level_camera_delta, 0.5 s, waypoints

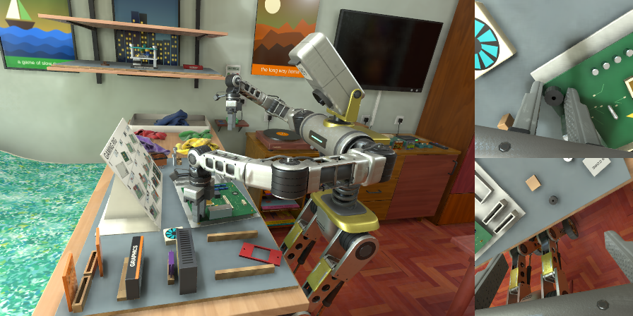R -1 335 1262, 3 99 -16, 12 16 98, 110. L -86 508 759, 0 100 0, 40 0 92, 26. Base. Camera 558, 3 36 93, 100 -8 0

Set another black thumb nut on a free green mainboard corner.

R482485475518491505500 L500500500500500500499 B500500500
